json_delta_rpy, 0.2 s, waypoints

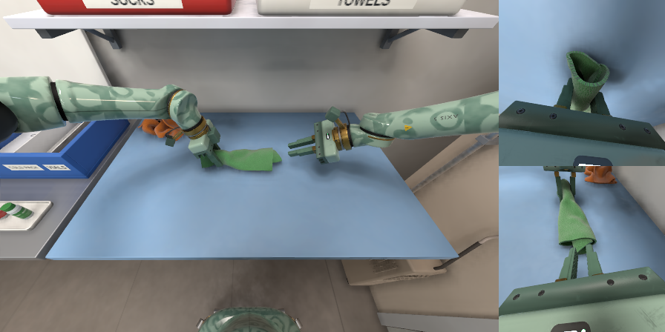R 573 -133 871, 24 80 -55, 95 -9 29, 17. L 579 100 820, 0 -35 -94, 100 -1 0, 28. Base. Head 0 50. Camera 206 0 1229, 64 0 -77, 0 -100 0

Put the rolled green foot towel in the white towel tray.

{"right": {"position": {"x": 5.0, "y": 10.0, "z": 10.0}, "rotation": {"roll": 4.9, "pitch": 11.8, "yaw": -14.2}, "grip": 0.17}, "left": {"position": {"x": 0.3, "y": -0.2, "z": -0.6}, "rotation": {"roll": 0.2, "pitch": -0.2, "yaw": 0.1}, "grip": 0.24}, "base": {"forward": -0.2, "left": 0.3, "turn_left": 0.0}, "head": {"pan": 0.0, "tilt": -0.6}}
